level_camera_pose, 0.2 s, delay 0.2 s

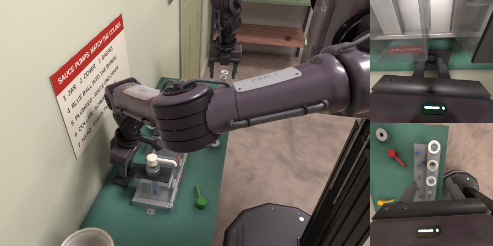R 141 551 960, 2 98 17, 100 0 -8, 69. L -176 665 596, -17 98 5, -33 -1 -94, 26. Base. Camera 1434, 0 63 77, 100 0 0
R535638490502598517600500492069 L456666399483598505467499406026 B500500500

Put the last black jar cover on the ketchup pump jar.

L456656399483598506465500406001
